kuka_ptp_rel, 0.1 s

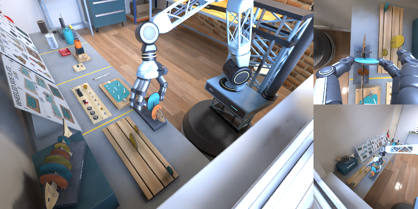R joints 22 15 19 98 20 64 -20, 694 33 902, 11 38 -92, 98 10 16, 62, tips 0 -44 176, 30 95 176, 0 42 178, -30 94 176. Torso joints 182. Camera 985 522 1439, -38 -60 -71, -86 52 2

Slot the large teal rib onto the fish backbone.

PTP_REL {A1 0.00, A2 0.00, A3 0.01, A4 0.29, A5 0.05, A6 -0.28, A7 -0.11}
GRIP(47.5)
